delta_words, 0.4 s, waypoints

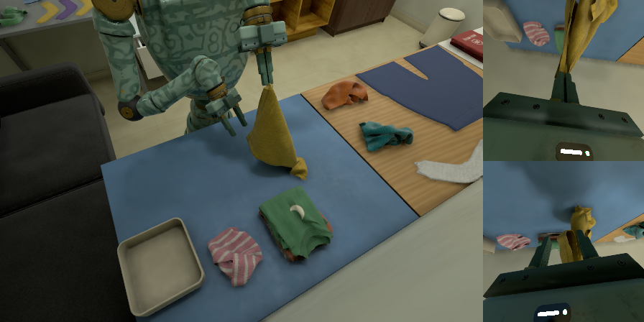R 0 607 546, 50 76 -42, 64 1 77, 49. L 71 373 495, 20 77 -61, 95 0 31, 2. Base. Camera 746, 2 83 56, 100 -2 0

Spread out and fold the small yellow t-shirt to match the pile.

R right 3 down 1 away 1 cw 1 L right 0 open 2 B500500500
